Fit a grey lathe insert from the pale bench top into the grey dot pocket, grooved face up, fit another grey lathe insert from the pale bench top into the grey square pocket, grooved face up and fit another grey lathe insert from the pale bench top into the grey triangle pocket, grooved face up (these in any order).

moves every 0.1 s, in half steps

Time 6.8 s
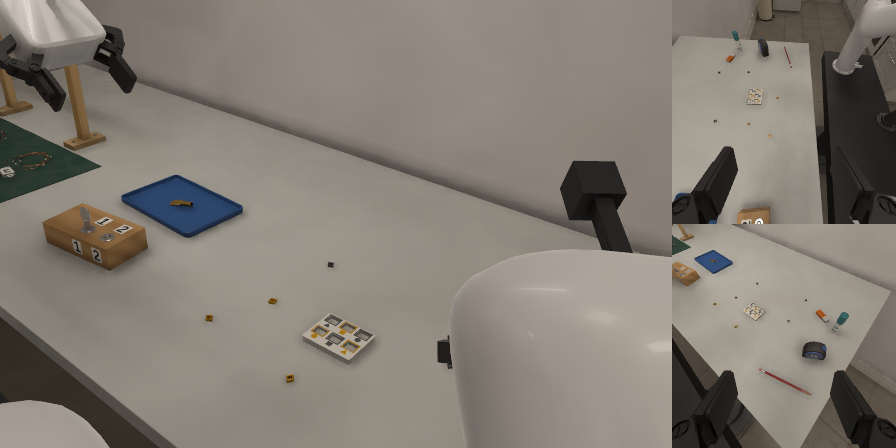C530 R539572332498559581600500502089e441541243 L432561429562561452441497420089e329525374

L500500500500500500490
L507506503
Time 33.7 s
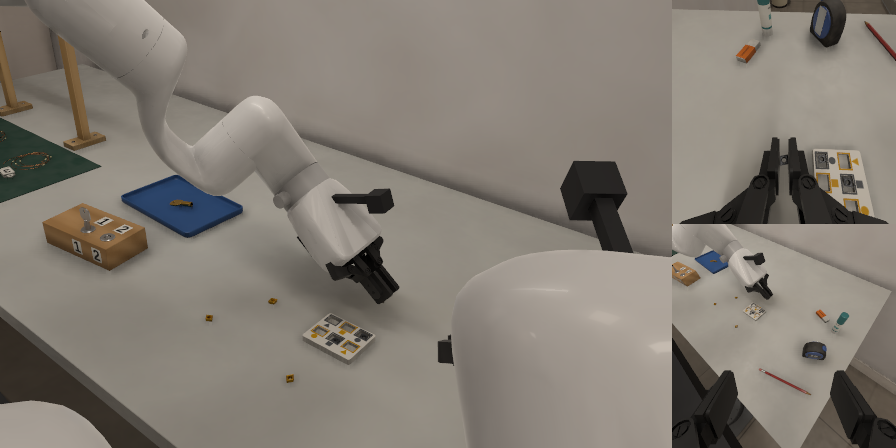C530 R539572332498559581600501502089e441541243 L518625420563564456442501418008e410526400

L409518485498506500500
L428520488500504500500
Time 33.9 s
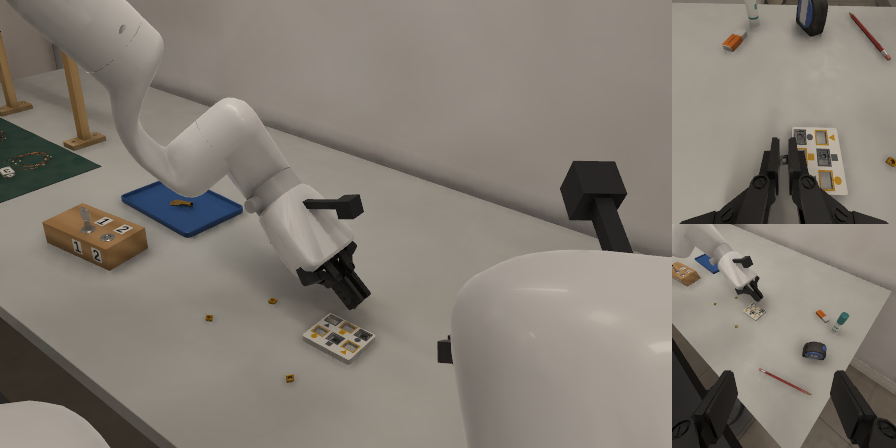C530 R539572332498559581600501502089e441541243 L509627419563563455441501419008e405523400

L454520490500504502500
L471516496500504502500
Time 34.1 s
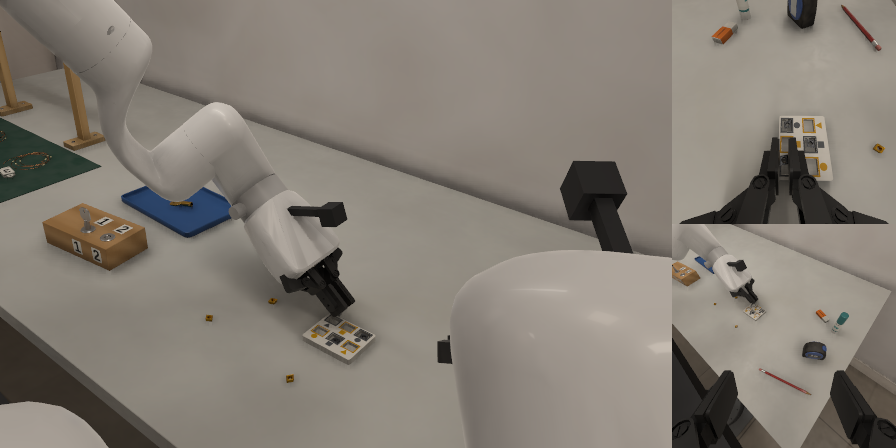C530 R539572332498559581600501502089e441541243 L505628418562564454440501420008e403522400

L488508500
hold
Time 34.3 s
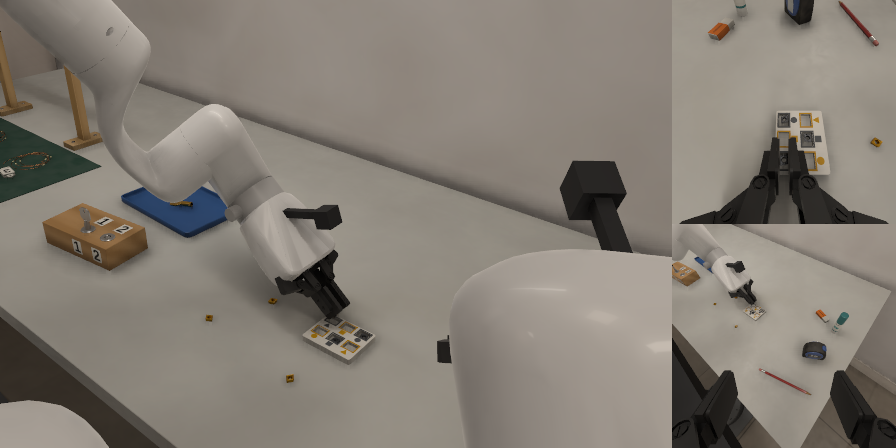C530 R538572332498559581600501502089e441541243 L504629418561564454440501420008e403522400

hold
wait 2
L500506502
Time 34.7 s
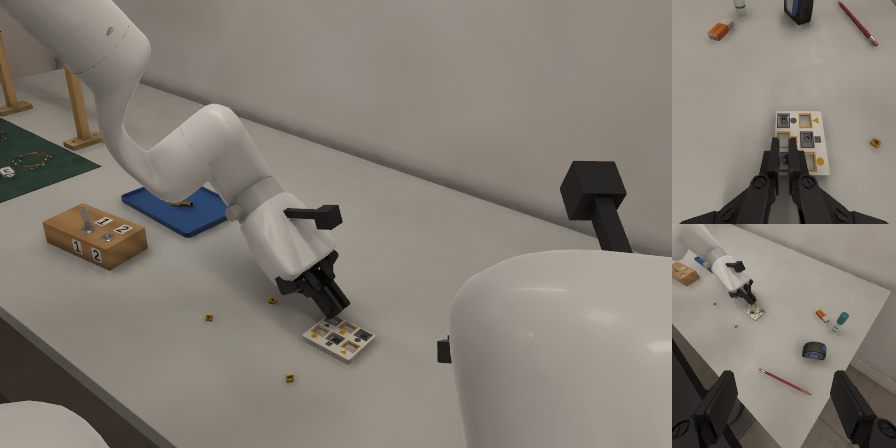C530 R539572332498559581600501502089e441541243 L504629418561564454439500420008e403522400

L500510502
L500512500
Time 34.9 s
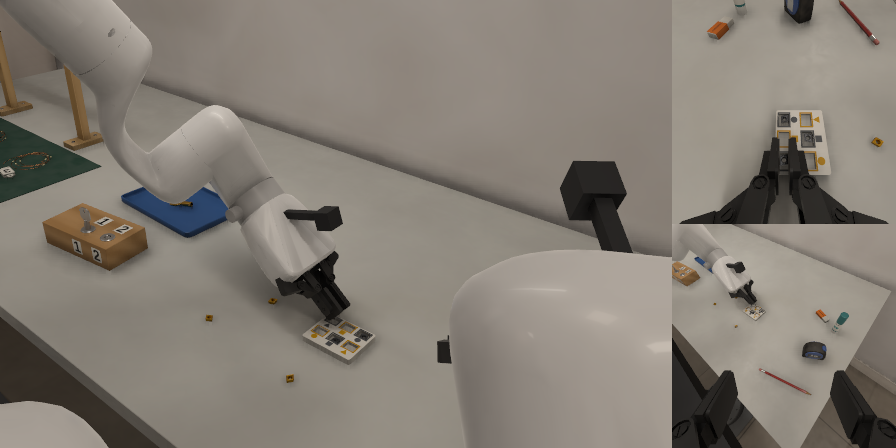C530 R539572332498559581600501502089e441541243 L504630418561564454439500420008e403522400

L500506500
hold
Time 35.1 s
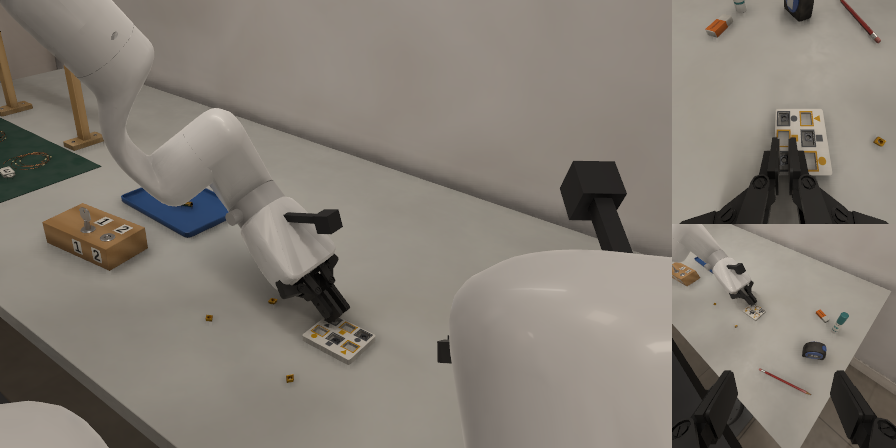C530 R539572332498559581600501502089e441541243 L504631418561564454439500420008e404522400

hold
L500500500
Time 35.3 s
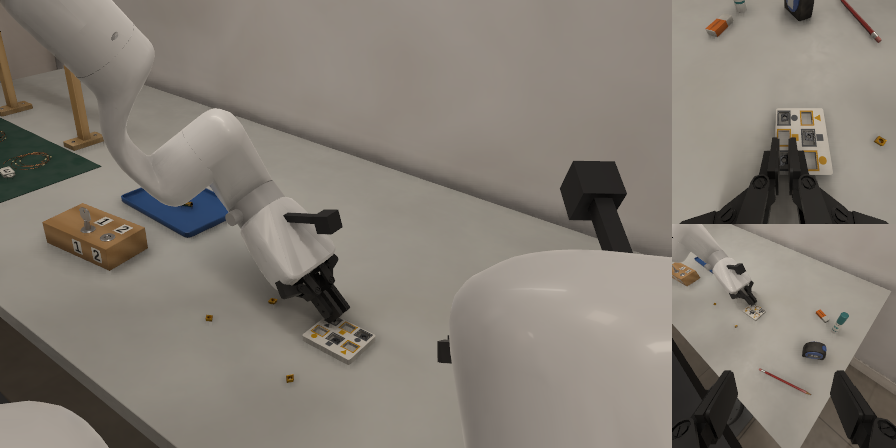C530 R539572332498559581600501502089e441541243 L504631418561564454440500420008e404522400

hold
hold
L500500500500500500507
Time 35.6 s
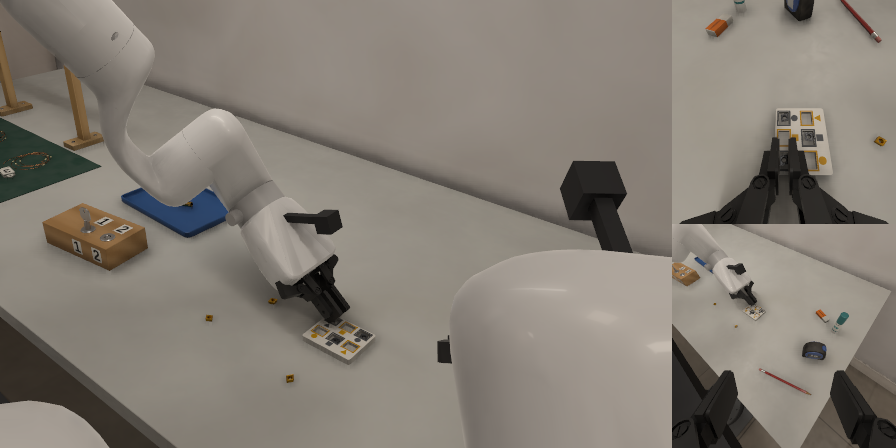C530 R539572332498559581600501502089e441541243 L504631418561564454439500420008e404522400

hold
hold
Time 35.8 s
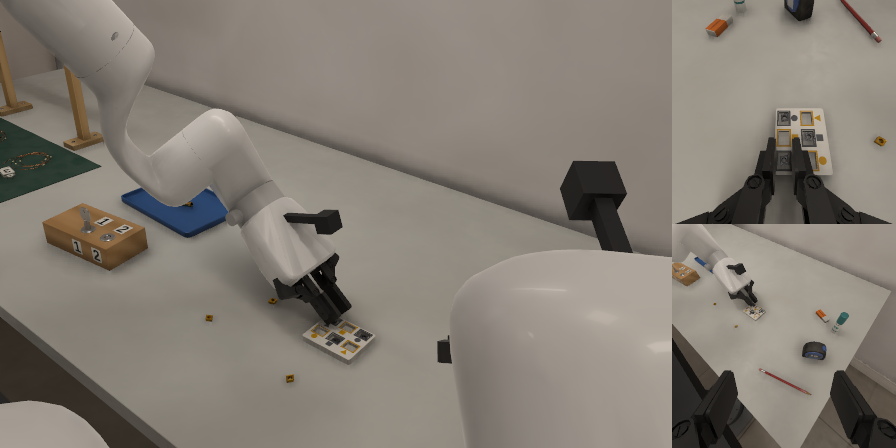C530 R539572332498559581600501502089e441541243 L504631418561564454440500420015e404522400

hold
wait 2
L498486500500500500530
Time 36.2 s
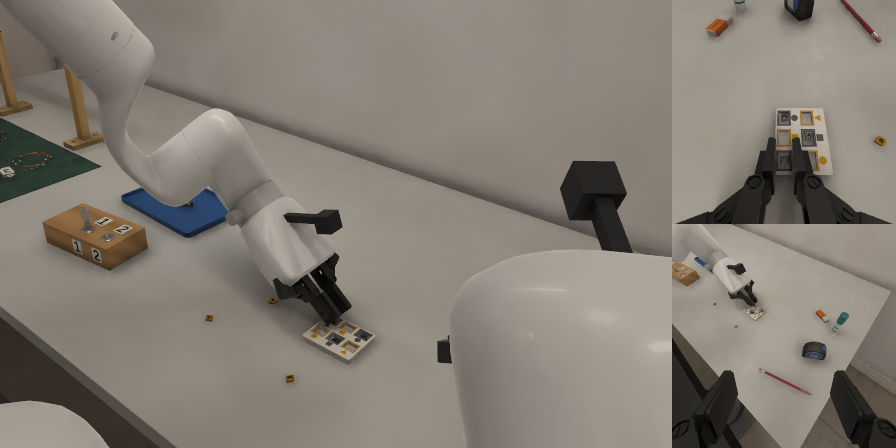C530 R539572332498559581600501502089e441541243 L504631418561564454440500420015e404522400

L493468505
L480438517
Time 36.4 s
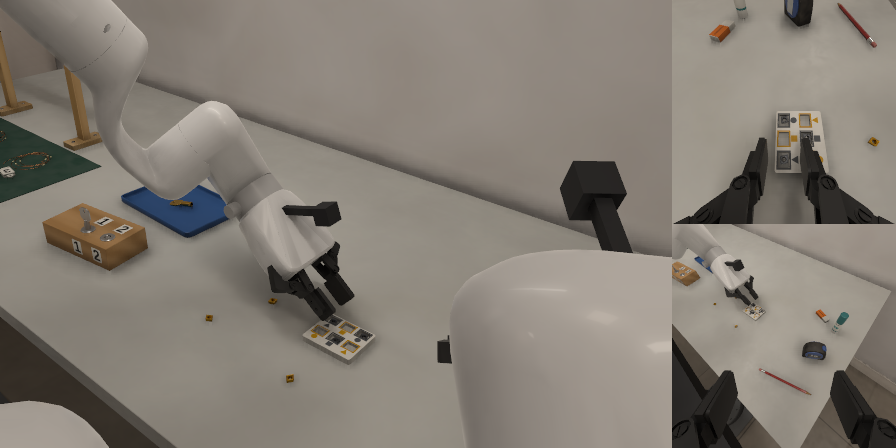C530 R539572332498559581600501502089e441541243 L503627419561564454440501420042e402521400

L462420530
L451406539
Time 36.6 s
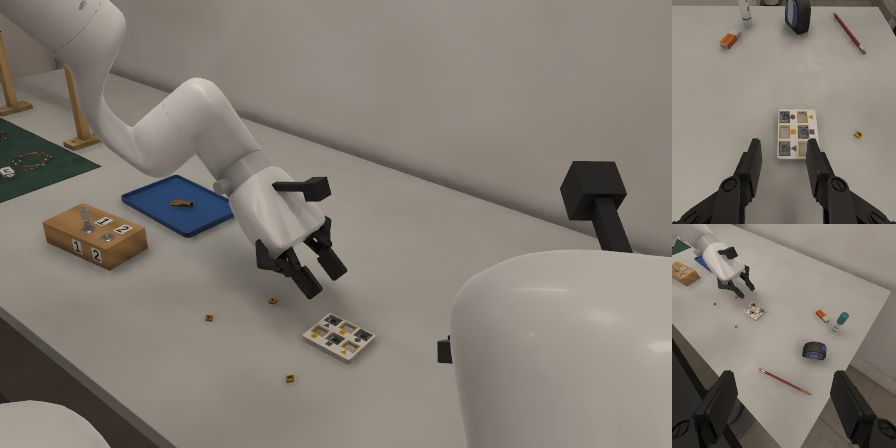C530 R539572332498559581600501502089e441541243 L499618422562564454440501420045e396518399

L449410538
L458432530
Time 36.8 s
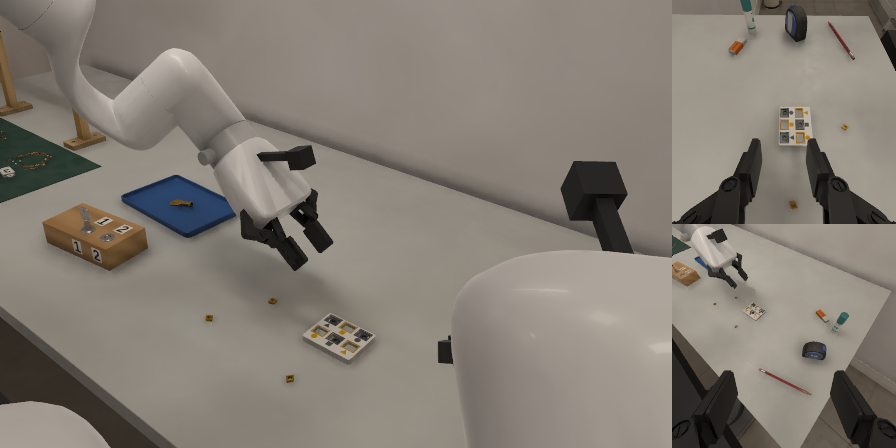C530 R539572332498559581600501502089e441541243 L494610426562564454440501420045e388516398

L473454520
L487480506
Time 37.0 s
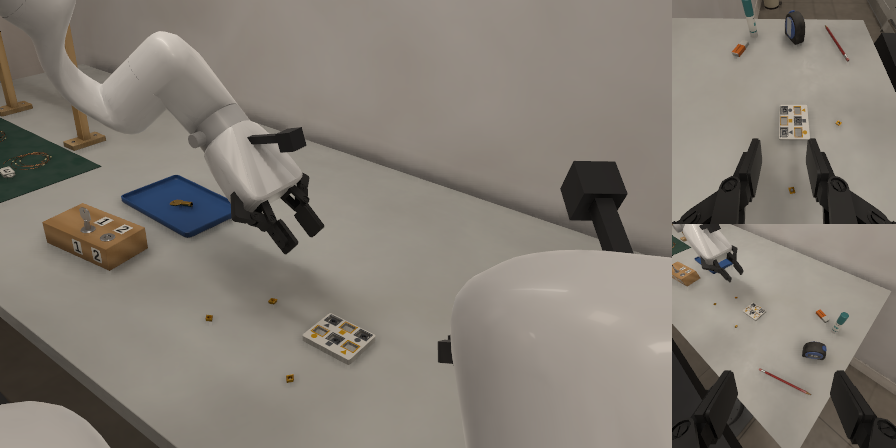C530 R539572332498559581600501502089e441541243 L492607427561564454440500420045e384515397

hold
hold
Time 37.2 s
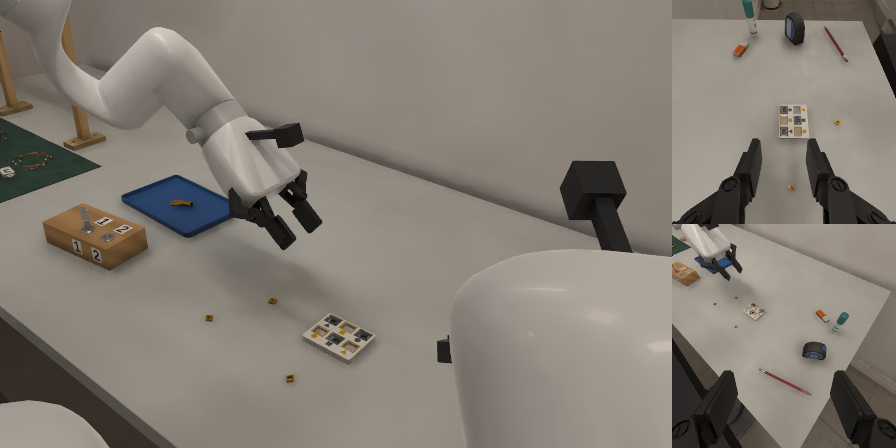C530 R539572332498559581600501502089e441541243 L492606427561564454440500420045e383514397

hold
L500500500
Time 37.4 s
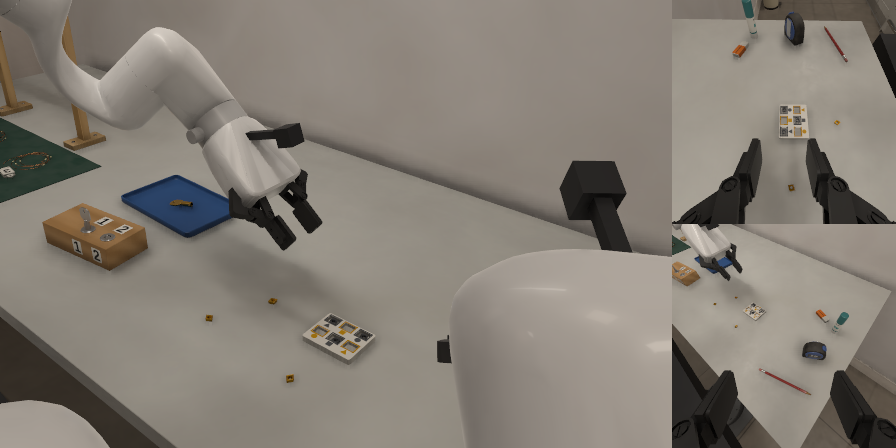C530 R538572332498559581600501502089e441541243 L492606427561564454440500420045e383514397

hold
hold
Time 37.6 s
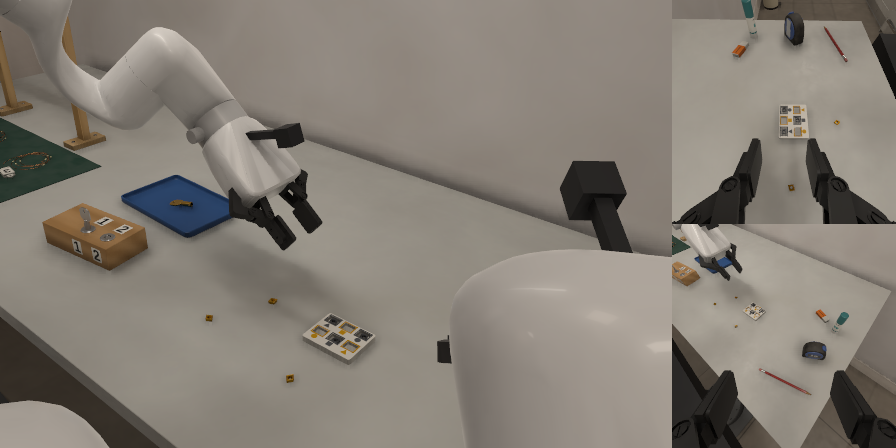C530 R539572332498559581600501502089e441541243 L492606427561564454440500420045e383514397

hold
hold
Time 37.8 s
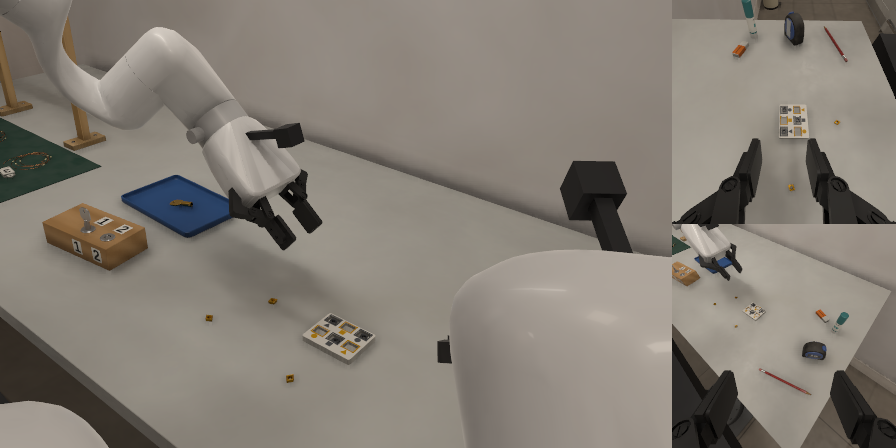C530 R539572332498559581600501502089e441541243 L492606427561564454440500420045e383514397

done
